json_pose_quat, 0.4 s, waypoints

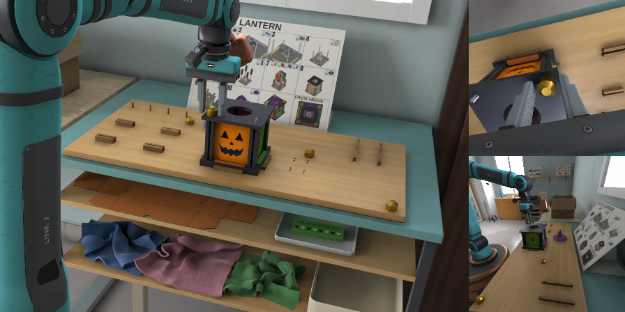R 657 -51 158, 0 -1 -100, -8 100 -1, 34. Camera -422 -457 607, 86 27 -44, 33 -94 7
{"arm": {"position": [0.657, -0.051, 0.158], "rotation": [0.000, -0.038, 0.999, -0.004], "gripper": 0.034}}

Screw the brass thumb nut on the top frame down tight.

{"arm": {"position": [0.656, -0.051, 0.159], "rotation": [0.002, -0.332, 0.943, 0.000]}}
